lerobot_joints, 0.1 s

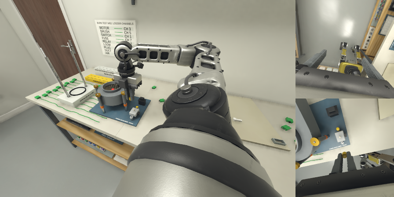R joints 62 94 -56 119 -85 94 115, 317 -414 185, 0 0 -100, -100 0 0, 14. L joints 155 41 -111 105 -38 102 -119, 300 164 442, 0 0 -100, 0 -100 0, 110. Torso joints 408. Base. Head -66 38. Camera 76 -79 493, 32 -72 -61, -91 -41 0
{"right_j1.pos": 61.6, "right_j2.pos": 94.5, "right_j3.pos": -56.3, "right_j4.pos": 119.3, "right_j5.pos": -85.3, "right_j6.pos": 93.8, "right_j7.pos": 115.4, "right_grip.pos": 13, "left_j1.pos": 155.4, "left_j2.pos": 40.8, "left_j3.pos": -110.5, "left_j4.pos": 105.4, "left_j5.pos": -37.7, "left_j6.pos": 102.2, "left_j7.pos": -118.6, "left_grip.pos": 100, "t1.pos": 407.6, "forward.pos": 0.0, "left.pos": 0.0, "turn_left.pos": 0.0, "pan.pos": -66.1, "tilt.pos": 37.9}

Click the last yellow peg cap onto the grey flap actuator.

{"right_j1.pos": 61.7, "right_j2.pos": 95.0, "right_j3.pos": -56.3, "right_j4.pos": 119.7, "right_j5.pos": -85.2, "right_j6.pos": 93.5, "right_j7.pos": 115.4, "right_grip.pos": 0, "left_j1.pos": 155.7, "left_j2.pos": 41.0, "left_j3.pos": -110.4, "left_j4.pos": 105.7, "left_j5.pos": -37.6, "left_j6.pos": 102.3, "left_j7.pos": -118.4, "left_grip.pos": 100, "t1.pos": 407.6, "forward.pos": 19.1, "left.pos": 0.0, "turn_left.pos": 0.2, "pan.pos": -66.0, "tilt.pos": 37.9}
